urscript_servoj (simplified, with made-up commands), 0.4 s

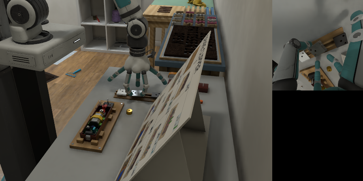R joints -12 26 128 0 26 86, 452 86 840, -1 0 -100, 27 -96 0, 61, tips 0 -39 147, 110 -36 130, 23 31 147, -23 31 147, -116 -37 126. Torso joints 670. Base. Camera 770 -791 1364, -30 81 -50, 94 34 0
servoj([-0.2136, 0.4517, 2.2349, 0.0042, 0.4607, 1.5063])
rq_move(157)
set_thumb([0.000, -0.039, 0.147])
set_index([0.110, -0.036, 0.130])
set_middle([0.023, 0.031, 0.147])
set_ring([-0.023, 0.031, 0.147])
set_little([-0.116, -0.037, 0.126])
set_torso([0.670])
set_base([0.000, 0.000, 0.0000])

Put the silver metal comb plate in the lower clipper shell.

servoj([-0.2126, 0.4963, 2.2339, 0.0074, 0.4100, 1.4936])
set_index([0.111, -0.036, 0.129])
set_little([-0.116, -0.037, 0.125])
